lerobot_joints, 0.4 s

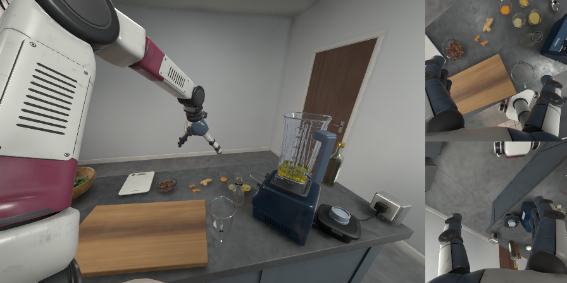R joints 163 29 36 91 -34 -91 -58, 444 -241 486, 0 0 -100, 0 100 0, 126, tips 0 -75 145, 23 74 147, 0 74 147, -23 74 147. L joints 158 19 -9 93 -21 -45 95, 555 434 348, 29 12 -95, 17 -98 -7, 126, tips 0 91 135, 23 -90 136, 0 -90 136, -23 -90 136. Torso joints 336. Camera 116 54 600, 76 54 -36, 58 -82 0
{"right_j1.pos": 162.6, "right_j2.pos": 29.2, "right_j3.pos": 36.3, "right_j4.pos": 91.0, "right_j5.pos": -33.5, "right_j6.pos": -91.1, "right_j7.pos": -58.3, "right_grip.pos": 100, "right_thumb_x.pos": 0.0, "right_thumb_y.pos": -75.3, "right_thumb_z.pos": 145.1, "right_index_x.pos": 23.0, "right_index_y.pos": 73.6, "right_index_z.pos": 146.7, "right_middle_x.pos": 0.0, "right_middle_y.pos": 73.6, "right_middle_z.pos": 146.7, "right_ring_x.pos": -23.0, "right_ring_y.pos": 73.6, "right_ring_z.pos": 146.7, "left_j1.pos": 158.2, "left_j2.pos": 18.7, "left_j3.pos": -9.0, "left_j4.pos": 93.2, "left_j5.pos": -21.4, "left_j6.pos": -45.1, "left_j7.pos": 94.6, "left_grip.pos": 100, "left_thumb_x.pos": 0.0, "left_thumb_y.pos": 90.9, "left_thumb_z.pos": 134.5, "left_index_x.pos": 23.0, "left_index_y.pos": -90.4, "left_index_z.pos": 136.4, "left_middle_x.pos": 0.0, "left_middle_y.pos": -90.4, "left_middle_z.pos": 136.4, "left_ring_x.pos": -23.0, "left_ring_y.pos": -90.4, "left_ring_z.pos": 136.4, "t1.pos": 336.5}

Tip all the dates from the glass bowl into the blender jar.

{"right_j1.pos": 162.6, "right_j2.pos": 29.2, "right_j3.pos": 36.3, "right_j4.pos": 90.9, "right_j5.pos": -33.5, "right_j6.pos": -91.2, "right_j7.pos": -58.3, "right_grip.pos": 100, "right_thumb_x.pos": 0.0, "right_thumb_y.pos": -75.3, "right_thumb_z.pos": 145.1, "right_index_x.pos": 23.0, "right_index_y.pos": 73.6, "right_index_z.pos": 146.8, "right_middle_x.pos": 0.0, "right_middle_y.pos": 73.6, "right_middle_z.pos": 146.8, "right_ring_x.pos": -23.0, "right_ring_y.pos": 73.6, "right_ring_z.pos": 146.8, "left_j1.pos": 157.7, "left_j2.pos": 20.9, "left_j3.pos": -21.6, "left_j4.pos": 106.4, "left_j5.pos": -25.5, "left_j6.pos": -16.4, "left_j7.pos": 97.4, "left_grip.pos": 100, "left_thumb_x.pos": 0.0, "left_thumb_y.pos": 91.5, "left_thumb_z.pos": 134.0, "left_index_x.pos": 23.0, "left_index_y.pos": -90.3, "left_index_z.pos": 136.5, "left_middle_x.pos": 0.0, "left_middle_y.pos": -90.3, "left_middle_z.pos": 136.5, "left_ring_x.pos": -23.0, "left_ring_y.pos": -90.3, "left_ring_z.pos": 136.5, "t1.pos": 336.5}
